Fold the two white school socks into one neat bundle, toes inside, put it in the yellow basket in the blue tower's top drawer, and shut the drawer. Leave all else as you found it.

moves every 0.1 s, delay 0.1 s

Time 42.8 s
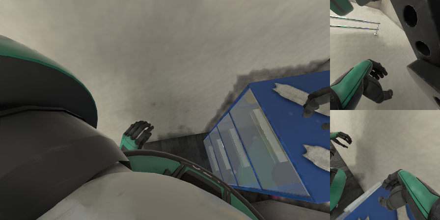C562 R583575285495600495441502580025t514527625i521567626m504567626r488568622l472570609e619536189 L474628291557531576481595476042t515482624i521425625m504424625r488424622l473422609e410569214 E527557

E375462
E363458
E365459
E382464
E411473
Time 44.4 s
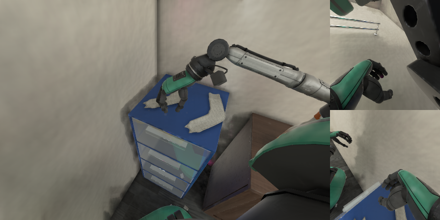C546 R508581332502600493400502498026t514527625i521567626m504567626r488568622l472570609e603548301 L438632245476531592507595470042t515482624i521425625m504424625r488424622l473422609e460574147 E475541

R475513536500490500500
R474513538500489500500
R474513538500489500500
R474512538500489500500
R475512537501490501500
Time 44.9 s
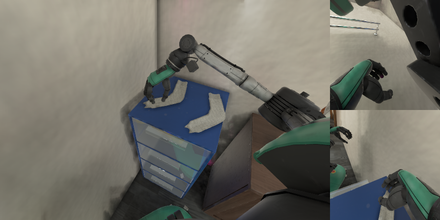C546 R494588353503600491402501478026t514527625i521567626m504567626r488568622l472570609e578560315 L439632245476531592507595470042t515482624i521425625m504424625r488424622l473422609e460574147 E475541

R477511535501491501500
R483509526501493500500
R489505517501495500500
R496502509
hold
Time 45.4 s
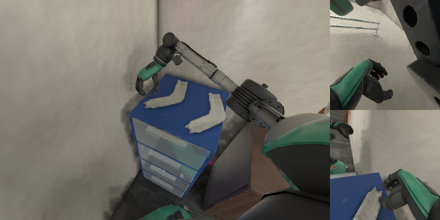C546 R486592365503600491406500467026t514527625i521567626m504567626r488568622l472570609e561559320 L439632245476531592507595470042t515482624i521425625m504424625r488424622l473422609e460574147 E475541

hold
hold
R500501500
R501509499500499500500
R502518499
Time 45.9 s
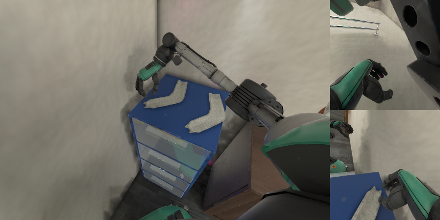C546 R487593365503600492406500467026t514527625i521567626m504567626r488568622l472570609e561559320 L439632245476531592507595470042t515482624i521425625m504424625r488424622l473422609e460574147 E475541

R503520499500499500500
R503518499500499500500
R502513499500499500500
R501510499
R500506499
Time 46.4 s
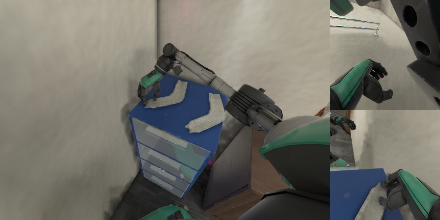C546 R488602365503600492406500465026t514527625i521567626m504567626r488568622l472570609e562562319 L439632245476531592507595470042t515482624i521425625m504424625r488424622l473422609e460574147 E475541

R500504499
R500503499
R501503500
R501503500
R500503500
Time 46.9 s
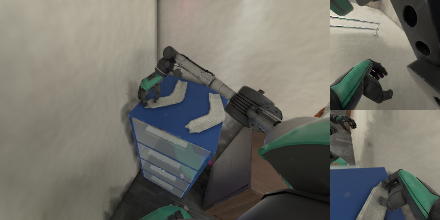C546 R488604364503600492406500465026t514527625i521567626m504567626r488568622l472570609e562563318 L439632245476531592507595470042t515482624i521425625m504424625r488424622l473422609e460574147 E475541

R500503499
R500503499
R500503500
R500504500t501500500m500501500
hold
Rt501504500i500497500m500498501r500497500l500497500
Rt500506500i500494500m500496501r500495500l500495500
